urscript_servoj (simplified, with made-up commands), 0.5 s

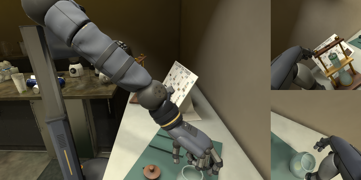R joints 74 104 -121 81 56 -15 61, 273 -745 1030, -1 0 -100, 67 -74 0, 68, tips 15 5 124, 24 88 126, 6 88 125, -10 40 66, -21 39 60. L joints -18 48 19 120 108 -59 -48, 405 256 1191, 20 -52 -83, -53 65 -54, 96, tips 15 12 123, 21 -106 124, 4 -106 125, -13 -107 122, -28 -104 102. Torso joints 930. Camera 27 -992 1383, 34 86 -37, 92 -39 -7
right: servoj([1.2979, 1.8124, -2.1127, 1.4154, 0.9792, -0.2559, 1.0726])
right: rq_move(74)
right: set_thumb([0.015, 0.005, 0.124])
right: set_index([0.024, 0.088, 0.126])
right: set_middle([0.006, 0.088, 0.125])
right: set_ring([-0.010, 0.040, 0.066])
right: set_little([-0.021, 0.039, 0.060])
left: servoj([-0.3060, 0.8367, 0.3342, 2.0914, 1.8844, -1.0355, -0.8352])
left: rq_move(0)
left: set_thumb([0.015, 0.012, 0.123])
left: set_index([0.021, -0.106, 0.124])
left: set_middle([0.004, -0.106, 0.125])
left: set_ring([-0.013, -0.107, 0.122])
left: set_little([-0.028, -0.104, 0.102])
set_torso([0.930])

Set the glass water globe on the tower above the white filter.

right: servoj([1.4485, 1.7309, -2.3713, 1.3157, 0.7891, -0.1524, 1.3140])
right: rq_move(73)
left: servoj([-0.3085, 0.8357, 0.3374, 2.0911, 1.8865, -1.0371, -0.8372])
